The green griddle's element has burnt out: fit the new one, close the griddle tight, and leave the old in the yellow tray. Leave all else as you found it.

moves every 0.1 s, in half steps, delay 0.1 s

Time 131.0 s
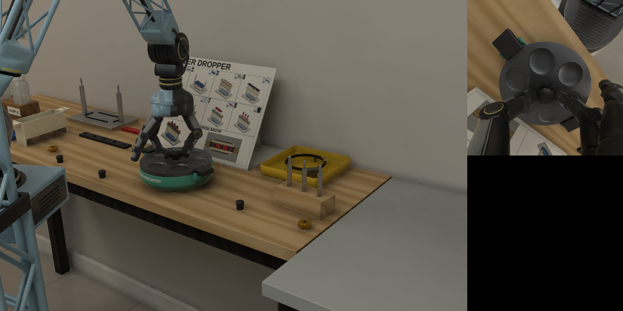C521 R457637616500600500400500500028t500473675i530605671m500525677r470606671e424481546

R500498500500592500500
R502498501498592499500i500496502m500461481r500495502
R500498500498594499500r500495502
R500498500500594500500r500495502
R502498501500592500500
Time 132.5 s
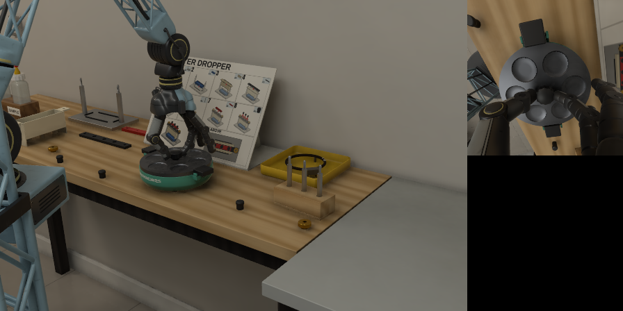C521 R457637615500600500594500535028t500473675i530594676m500524677r470595676e404478564

R500498500500594500500
R500496500498592499500
R500496500498592499500
R500498500500594500500
R500498500500594500500
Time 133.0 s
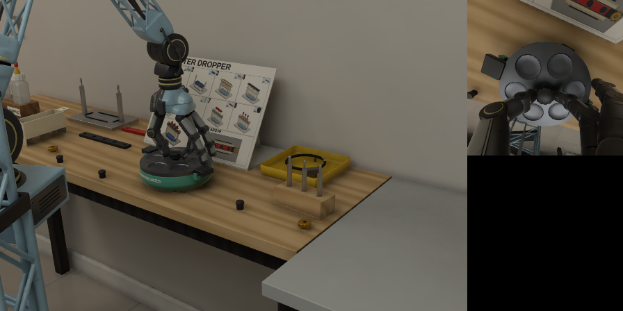C521 R457637615500600500585500448028t500473675i530594676m500524677r470595676e398479570

R500496500500592500500
R500496500500592500500
R501498498500594500500
R500498500500594500500e482504519
R500496500500592500500
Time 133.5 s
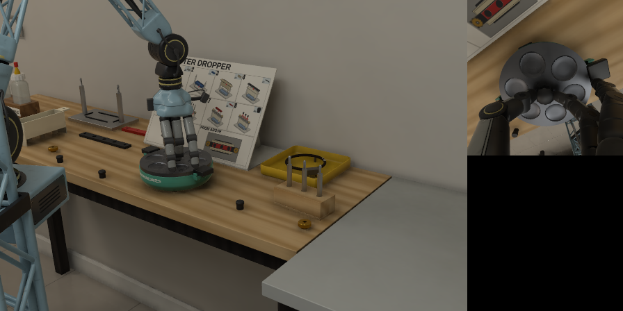C521 R457637615500600500512500401028t500473675i530594676m500525677r470595676e392480576

R500496500500592500500
R500498500500594500500
R500498500500594500500
R500496500500596500500
R500496500500576500500
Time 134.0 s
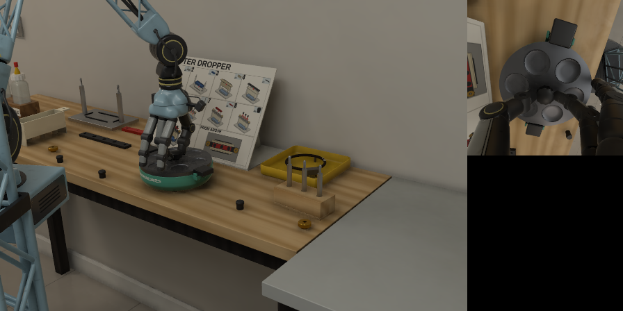C521 R457637615500600500436500423028t500473675i530594676m500525677r470595676e386482582

R500498500500536500500
hold
hold
hold
hold
R500496500
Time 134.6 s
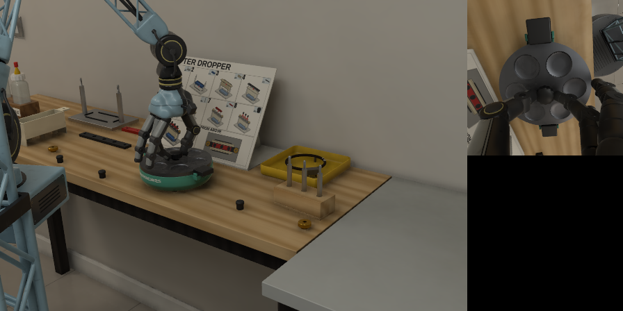C521 R457637615500600500419500442028t500473675i530594676m500524677r470595676e383483586

R500494500
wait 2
R500494500500498500500t500513496m500479493
Rt500499500m500499500
R500496500500498500500m500501500
R501496498500496500500
Rt500500499
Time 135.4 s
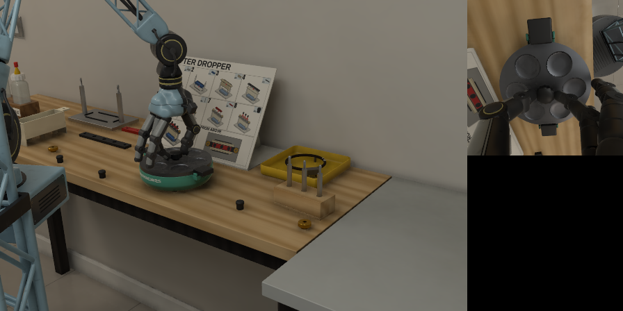C521 R457636615500600500420500440032t500471675i530594676m500527678r470595676e383483585

R500500500500490500500t500499500i500502499m500500499r500502499
R500500500500456500500t500495500i500504498m500504499r500504498
R500500500500422500500t500493501i500516492m500507500r500515492
R500500500501406498500i500520489r500520488
R500500500501404498500i500516490m500503501r500519488
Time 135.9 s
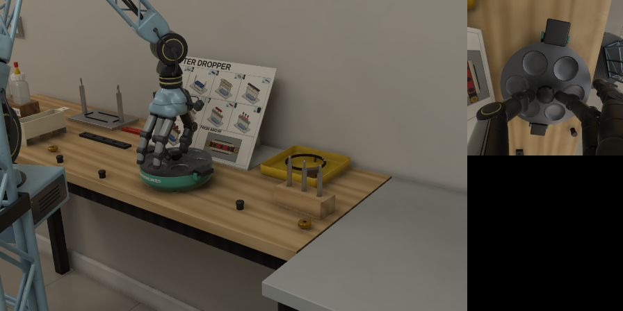C521 R457636615500600500451500413042t500467675i530605671m500532678r470605671e388481581

R498498499500406500500t500499500i500514490r500513490
R498500499500408500500i500510492r500509493
R499500502500408500500i500507494
R500498500500408500500r500504497
R500498500502406501500i500503497
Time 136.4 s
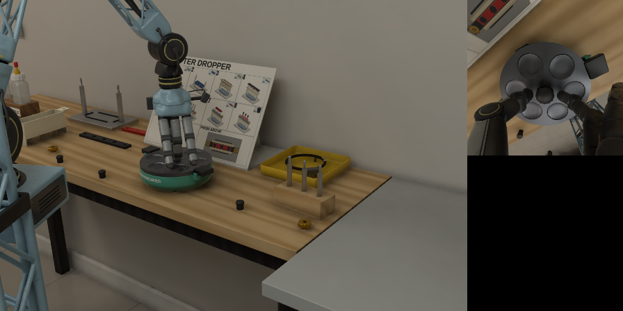C521 R457636615501600500539500408045t500465676i530621661m500534678r470624658e394479574

R500500500502406501500i500503497e528496470
R500500500500408500500
R500498500500408500500
R500498500500408500500i500503497
R501500498500408500500
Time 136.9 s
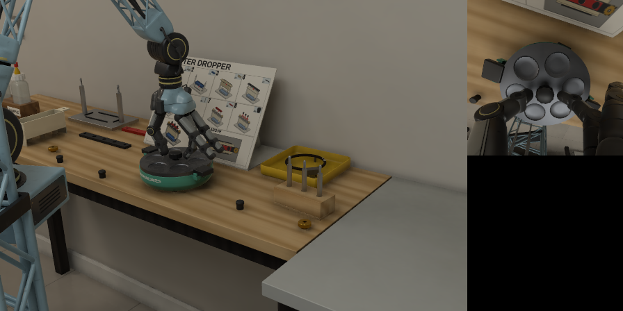C521 R457636616500600500596500473045t500465676i530619662m500534678r470625657e400478568

R498500499500408500500i500506495
R498500499500406500500i500507494
R500500500500406500500i500505496
R500500500502408501500i500503497
R500500500502408501500
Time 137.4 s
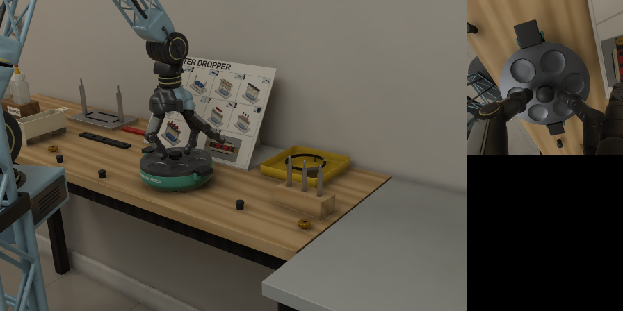C521 R457636616500600500581500559045t500465676i530623658m500534678r470625657e405478562

R501500498500408500500
R500500500500408500500e525502478
R500500500500406500500
R501500498500406500500
R500500500500408500500
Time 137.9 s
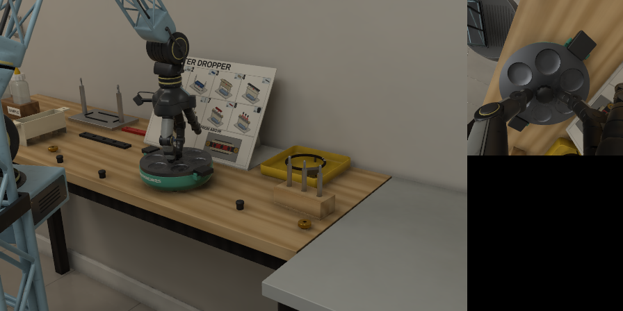C521 R457636615500600500513500599045t500465676i530625657m500534678r470625657e410478558

R500500500500408500500
R500500500500408500500
R500500500500408500500
R500498500500406500500
R500498500500406500500
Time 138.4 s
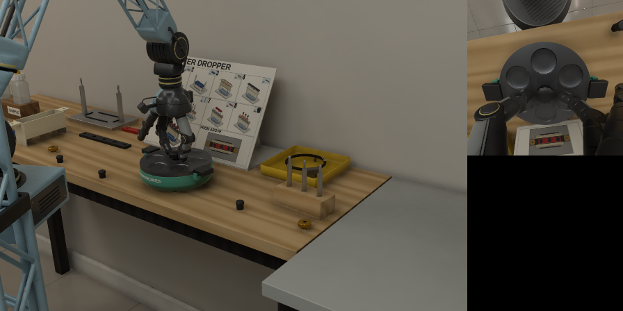C521 R457636616500600500424500565045t500465676i530625657m500534678r470625657e417479551

R500500500500408500500
R500502500500408500500e534508472
R500500500500408500500
R500500500500406500500
R499500502502404501500
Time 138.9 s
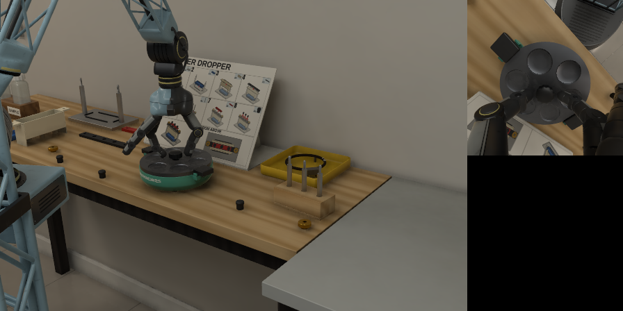C521 R457636616500600500402500481045t500465676i530625657m500534678r470625657e426481545

R500500500502402501500
R501500498500402500500
R500500500500426500500
R499500502500466500500
hold
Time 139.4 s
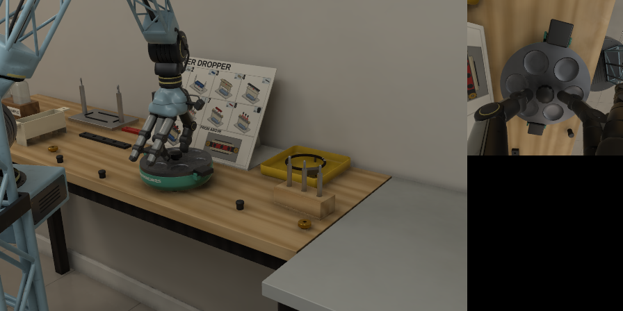C521 R457636616500600500446500416045t500465676i530625657m500534678r470625657e433484538

hold
hold
hold
hold
R500502500
hold
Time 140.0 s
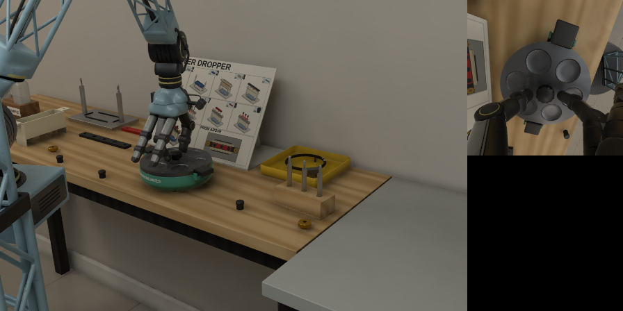C521 R457636616500600500447500415045t500465676i530625657m500534678r470625657e433484539

hold
hold
Rt500503500m500496500
R500500500500502500500t500507500m500492500
R500500500500504500500t500510500m500490500
Rt500511500m500489500
